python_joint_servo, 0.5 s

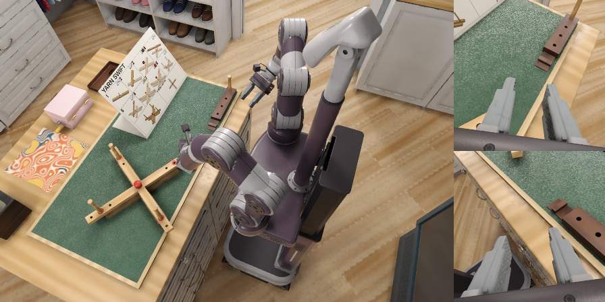R joints 69 5 48 104 -138 -70 -161, 257 -310 151, 40 70 -58, 87 -50 -1, 46. L joints -13 -15 57 110 -77 -42 -147, 370 -35 184, 31 -74 -60, -93 -38 -1, 34. Torso joints 771. Base. Camera -36 528 1214, 22 -46 -86, -92 -39 -3
right.servo_j([1.205, 0.090, 0.839, 1.824, -2.405, -1.218, -2.817])
right.gripper.move(0.046)
left.servo_j([-0.234, -0.259, 0.997, 1.924, -1.349, -0.728, -2.559])
left.gripper.move(0.034)
torso.move(0.771)
base.move(0.000, 0.000, 0.000)

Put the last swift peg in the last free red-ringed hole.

right.servo_j([1.205, 0.091, 0.839, 1.822, -2.406, -1.220, -2.817])
left.servo_j([-0.581, -0.013, 1.017, 1.608, -1.160, -0.605, -2.538])
